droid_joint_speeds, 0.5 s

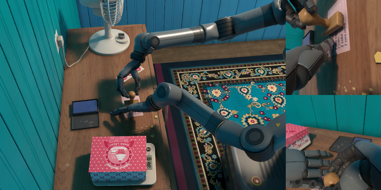R joints 48 25 -27 64 76 -56 13, 714 -57 671, -22 63 -74, 95 31 -1, 23, tips 16 27 123, 25 67 124, 6 67 124, -14 62 121. L joints 55 29 -68 77 23 -58 21, 701 68 608, 26 44 -86, -78 63 8, 26, tips 58 -103 74, 33 -141 99, 6 -150 106, -22 -144 97. Torso joints 416. Camera 660 836 1616, 1 -68 -73, -100 0 -1

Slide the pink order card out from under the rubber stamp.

[0.00, 0.00, 0.00, 0.01, 0.00, 0.00, 0.01, 0.91, 0.002, 0.002, -0.002, 0.000, 0.000, 0.000, 0.000, 0.000, 0.000, 0.000, 0.000, 0.000, -0.02, 0.02, 0.00, 0.05, -0.02, -0.02, 0.02, 0.72, 0.000, 0.000, 0.000, -0.001, -0.003, -0.004, 0.000, 0.000, 0.000, 0.000, 0.000, 0.000, 0.000]
